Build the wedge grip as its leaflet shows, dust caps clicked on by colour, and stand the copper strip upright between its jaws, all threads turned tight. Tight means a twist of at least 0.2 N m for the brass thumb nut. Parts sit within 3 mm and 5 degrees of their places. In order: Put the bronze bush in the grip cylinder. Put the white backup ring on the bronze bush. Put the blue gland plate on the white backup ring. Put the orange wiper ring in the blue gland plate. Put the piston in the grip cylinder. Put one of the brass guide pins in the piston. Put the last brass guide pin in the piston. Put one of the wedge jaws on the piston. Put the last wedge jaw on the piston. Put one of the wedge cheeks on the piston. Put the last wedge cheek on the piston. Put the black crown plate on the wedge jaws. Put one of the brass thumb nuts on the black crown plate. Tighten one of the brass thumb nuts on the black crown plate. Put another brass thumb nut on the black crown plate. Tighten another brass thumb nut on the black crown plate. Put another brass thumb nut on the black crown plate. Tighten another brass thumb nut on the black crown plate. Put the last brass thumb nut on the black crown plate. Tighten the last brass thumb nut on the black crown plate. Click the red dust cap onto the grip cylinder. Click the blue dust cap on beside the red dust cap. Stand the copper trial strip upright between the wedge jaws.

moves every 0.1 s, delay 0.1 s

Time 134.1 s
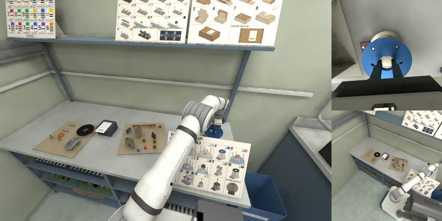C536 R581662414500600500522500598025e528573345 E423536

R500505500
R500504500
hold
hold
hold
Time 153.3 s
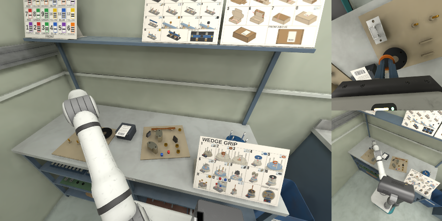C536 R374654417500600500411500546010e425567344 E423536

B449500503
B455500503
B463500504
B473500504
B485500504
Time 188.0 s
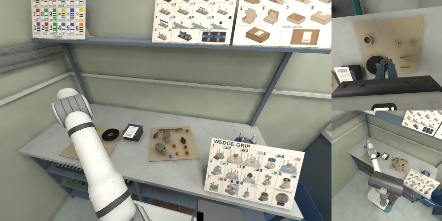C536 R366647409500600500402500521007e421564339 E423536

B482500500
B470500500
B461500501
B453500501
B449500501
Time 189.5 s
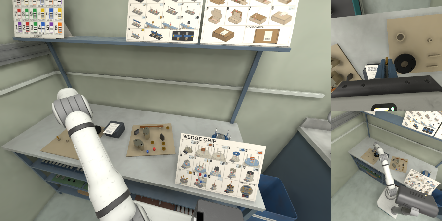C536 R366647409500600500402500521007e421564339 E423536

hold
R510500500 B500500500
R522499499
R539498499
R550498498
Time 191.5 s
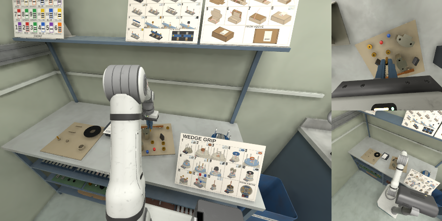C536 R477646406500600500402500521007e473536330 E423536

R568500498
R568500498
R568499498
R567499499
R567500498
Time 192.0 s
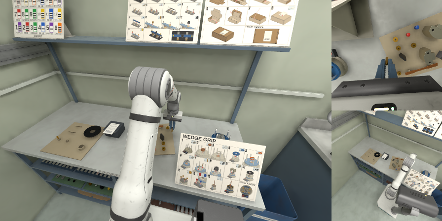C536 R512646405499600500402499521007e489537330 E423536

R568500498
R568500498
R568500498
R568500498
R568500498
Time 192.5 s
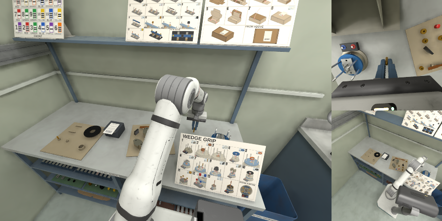C536 R548646404500600500402500521007e505544332 E423536

R568500498
R567500498
R566500498
R560502499
R551506499
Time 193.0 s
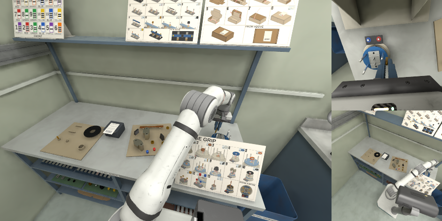C536 R583646403500600500402500521007e524558335 E423536

R533517499
R517528500
R506535500
R501536500
R499531500
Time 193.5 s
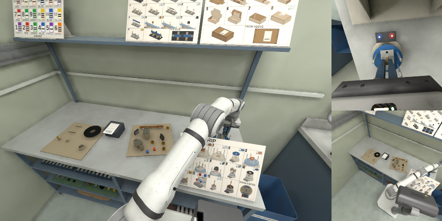C536 R596658403500600500402500521007e534572338 E423536

R499523500
R499511501500500500500
R499504500
hold
hold
R500502499
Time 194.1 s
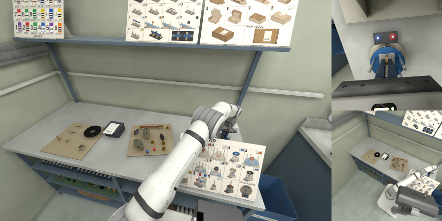C536 R596666403500600500402500521007e536576340 E423536

R500505499
R500506499
R499505500
R499504500
R499504500
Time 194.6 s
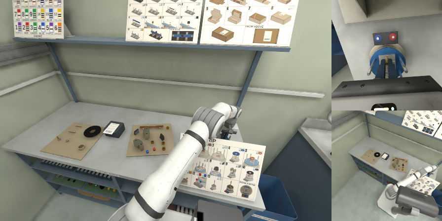C536 R596669402500600500402500521007e536577340 E423536

hold
hold
hold
R500503500
R500507500
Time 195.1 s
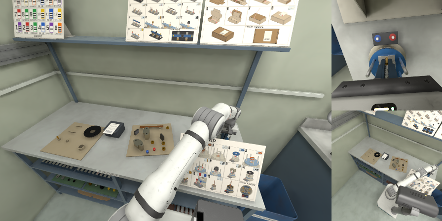C536 R596670402500600500402500521007e536577340 E423536

R500510500
R500510500
R500510500
R500508500
hold
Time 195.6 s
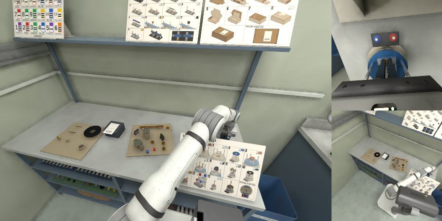C536 R596675402500600500402500521007e537579341 E423536

hold
R500502500500500500511
hold
hold
hold
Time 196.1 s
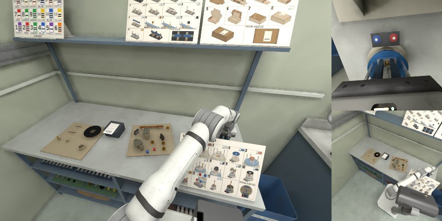C536 R596675402500600500402500521018e537580341 E423536

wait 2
R499493500
R500484500
R500469500
R499458500
R495448500
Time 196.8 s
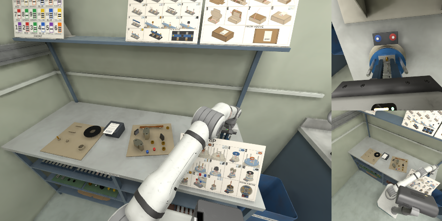C536 R596667402500600500402500521018e536577340 E423536

R488448500
R474461499
R462478499
R466490499
R478495499
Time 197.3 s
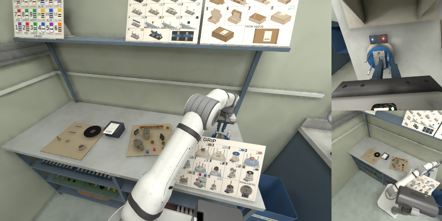C536 R584647402500600500402500521018e527561336 E423536

R491499499
hold
hold
hold
hold
B506500500
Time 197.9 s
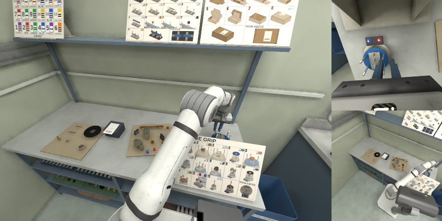C536 R580647402500600500402500521018e524557335 E423536

B515500500
B526500500
B535500500
B543500500
B550500500
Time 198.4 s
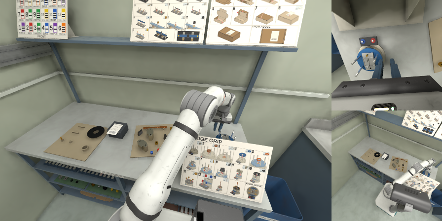C536 R580647402500600500402500521018e524557335 E423536

B555500500
B557500500
B557500500
B554500500
B549500500
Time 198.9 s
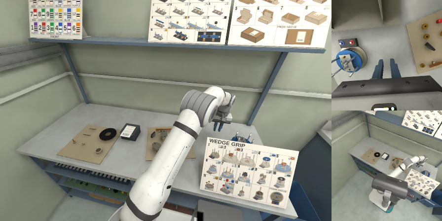C536 R580647402500600500402500521018e521557335 E423536

B542500500
B533500500
B522500500
B511500500
hold
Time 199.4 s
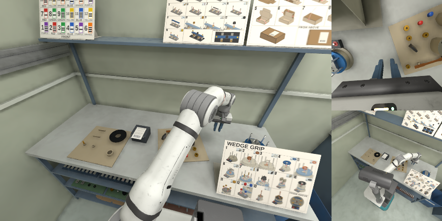C536 R580647402500600500402500521018e525557335 E423536

hold
hold
hold
hold
R491501500500498500506
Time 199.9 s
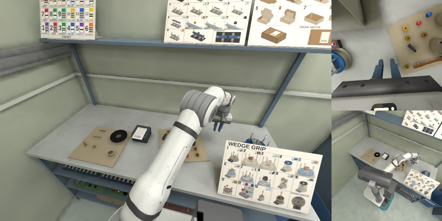C536 R580647402500600500402500521018e524557335 E423536

R479501501500496500500
R463502502500493500500
R452503502500491500500
R442504502500489500500
R436504502500487500500
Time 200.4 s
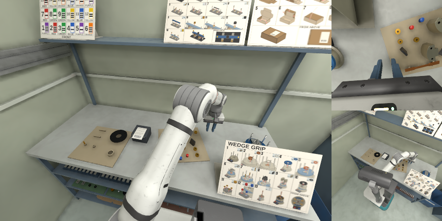C536 R566648402500600500401500512024e517551334 E423536

R433505502500487500500
R433505502500487500500
R434505502500487501500
R434505502500487501500
R434505502500487501500
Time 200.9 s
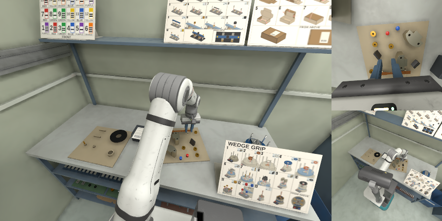C536 R532651403501600500401501489024e500542332 E423536

R434505503500487500500
R434505503500487500500
R434505502500487501500
R434505502500488501500
R434505502500488501500
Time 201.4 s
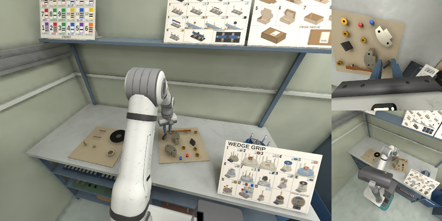C536 R497654404501600500406501466024e484538332 E423536

R434505503500487500500
R434506503500487500500
R434506502500487501500
R434506502500487501500
R434505503500487501500
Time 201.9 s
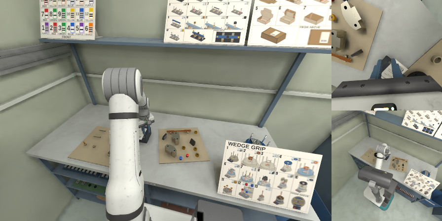C536 R463656406501600501416501445024e468539334 E423536

R434505503500487501500
R434505502500487500500
R434506502500487500500
R434506503500487501500
R435506503500487501500
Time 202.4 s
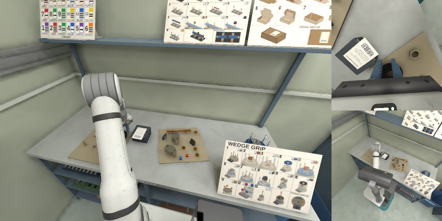C536 R428659407501600500432501427024e451544337 E423536

R435505502500488501500
R434505502500488500500
R434506502500487500500
R434506503500487501500
R434506503500487501500
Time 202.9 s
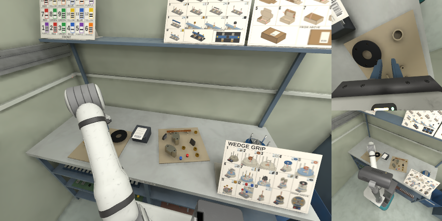C536 R393662408501600500450501413024e433555340 E423536

R435506502500487501500
R437508502500485501500
R441510502500484501500
R452519502500489500500
R464528501
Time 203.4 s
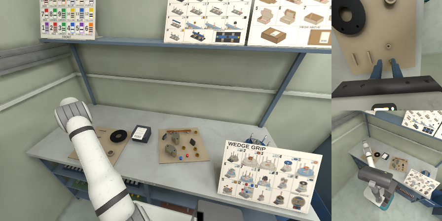C536 R360666409500600500475500403024e415575343 E423536

R480529501
R492522501
R499511501
hold
hold
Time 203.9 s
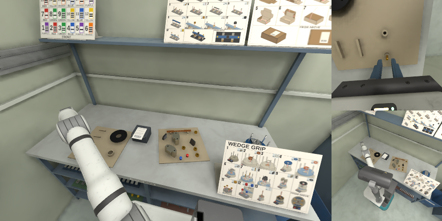C536 R349678409500600500478500402024e408590344 E423536

hold
R500507499
R499515499
R499519499
R500516500
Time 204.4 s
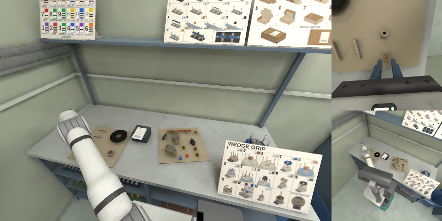C536 R349683409500600500478500402024e408593345 E423536

R501509500
hold
hold
hold
R500500500500500501476
hold
